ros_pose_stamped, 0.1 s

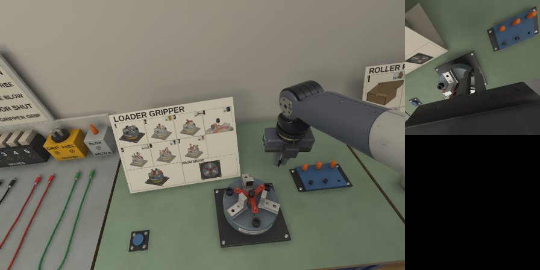R 515 155 185, 5 1 -100, -10 -100 -1, 12. Base. Camera 173 343 683, 69 4 -72, -4 -99 -10
pose: {position: {x: 0.5154, y: 0.1545, z: 0.1847}, orientation: {x: -0.999, y: 0.048, z: -0.024, w: 0.005}}
gripper: {position: 0.0117}
base: {forward: 0.0000, left: 0.0000, turn_left: 0.000}

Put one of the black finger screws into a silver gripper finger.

pose: {position: {x: 0.5120, y: 0.2027, z: 0.1850}, orientation: {x: -0.999, y: -0.035, z: -0.017, w: 0.006}}
gripper: {position: 0.0003}
base: {forward: 0.0000, left: 0.0002, turn_left: 0.000}
